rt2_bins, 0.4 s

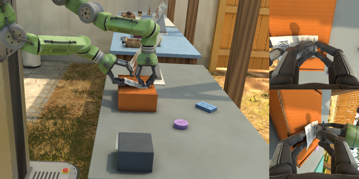R 479 -65 925, 84 3 -54, 54 2 84, 29, tips 19 -26 146, 18 19 146, -18 20 146, -18 -26 146. L 562 -63 898, 1 0 -100, 100 3 1, 5, tips 18 10 145, 18 -10 145, -18 -10 145, -18 9 145. Base. Camera 435 -1421 1384, 5 93 -36, 100 -3 6

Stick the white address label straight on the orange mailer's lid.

0 127 128 128 128 128 128 255 128 148 122 128 101 115 128 102 116 128 159 117 128 128 128 128 128 128 217 128 130 129 128 126 129 128 126 130 128 131 129 128 128 128
